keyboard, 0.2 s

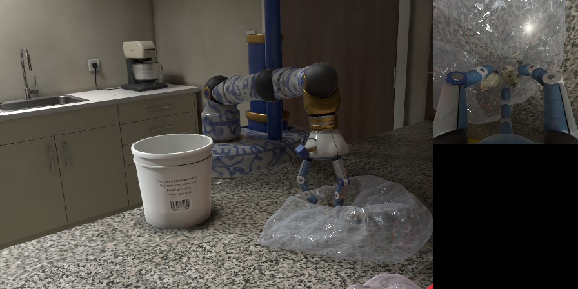R 225 355 863, 6 99 -13, -28 14 95, 51, tips 0 -34 147, 29 17 147, -29 16 147. Camera 404, -1 25 97, 100 5 0

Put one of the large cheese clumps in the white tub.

> d1 r2 w2 q3 z3
